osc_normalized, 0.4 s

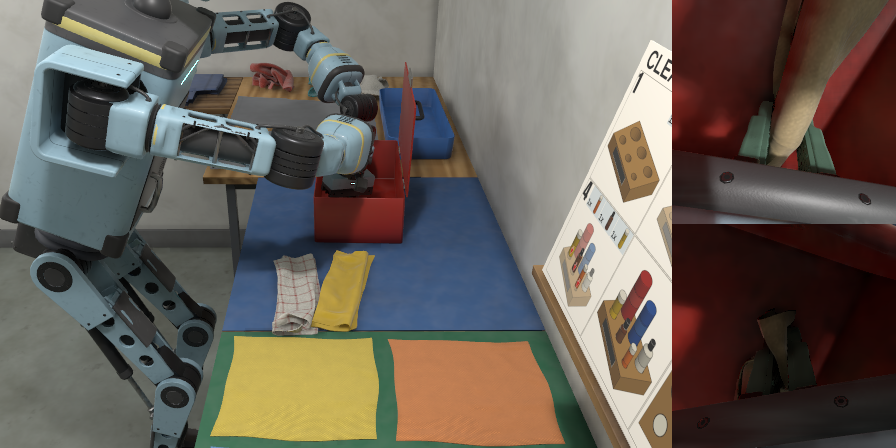R 460 62 20, -16 -1 -99, -87 -47 15, 8. L 465 246 23, -18 -1 -98, -97 -15 18, 23. Base. Camera 460 -1313 769, -1 87 -48, 100 1 0

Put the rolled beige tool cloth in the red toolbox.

[0.000, 0.000, 0.003, 0.000, 0.000, 0.000, 0.90, -0.001, -0.001, 0.006, -0.005, 0.002, -0.005, 0.34, 0.000, 0.000, 0.000]
